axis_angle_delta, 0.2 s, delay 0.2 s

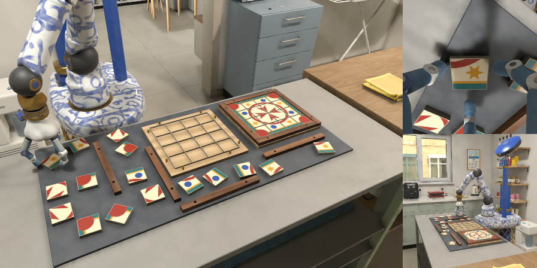R 342 -172 36, 0 0 -100, -3 100 0, 68, tips 0 -42 147, 36 21 147, -36 21 147. Base. Camera 1181 -119 680, -70 37 -61, 46 89 1

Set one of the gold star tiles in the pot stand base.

position: 0.0 0.0 -1.1; gripper: 4.1; thumb: 0.0 1.4 0.0; index: -1.3 -0.7 0.0; middle: 1.3 -0.7 0.0
base: 0.0 0.0 0.0
